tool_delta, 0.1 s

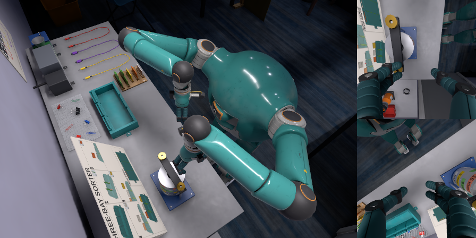R 15 790 534, 0 100 0, 1 0 -100, 37, tips 0 -27 146, 12 27 147, -12 27 147. L 48 754 298, 0 100 -1, 89 1 46, 59, tips 0 38 145, 12 -38 146, -12 -37 146. Base. Camera 1007, 0 84 54, 100 0 0

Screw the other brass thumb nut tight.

done
